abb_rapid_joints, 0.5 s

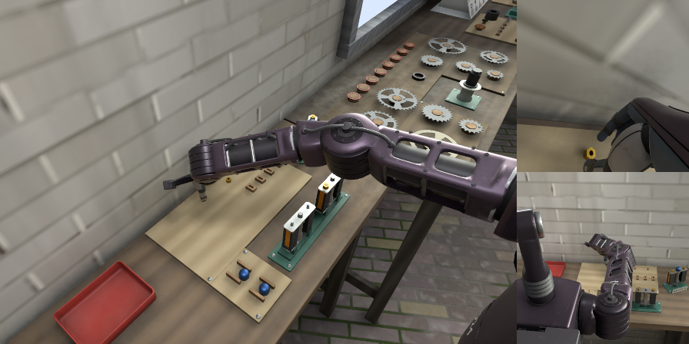R joints 83 6 -110 42 63 -64 86, 684 -97 900, -1 1 -100, 81 -59 -1, 14, tips 13 20 105, 13 58 106, 5 37 63, -8 34 56, -18 33 50. Torso joints 693. Base. Camera 223 276 1536, 44 -56 -70, -79 -62 1
MoveAbsJ [83.5,6.4,-110.3,41.7,62.9,-63.5,86.1], vmax, fine, tool0;
g_MoveTo 14.3;
Set_thumb [12.7,20.3,104.9];
Set_index [13.2,57.9,105.8];
Set_middle [5.5,36.5,62.6];
Set_ring [-8.4,33.5,55.7];
Set_little [-17.7,33.0,49.7];
Set_torso [692.5];
Set_base [0.0,0.0,0.0];

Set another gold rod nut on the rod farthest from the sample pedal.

MoveAbsJ [83.5,6.8,-110.5,42.5,62.5,-63.4,86.6], vmax, fine, tool0;
g_MoveTo 14.4;
Set_thumb [12.9,20.2,104.9];
Set_index [13.1,58.0,105.8];
Set_middle [4.7,36.9,62.1];
Set_little [-18.3,32.9,49.8];
Set_base [0.0,-0.1,0.0];
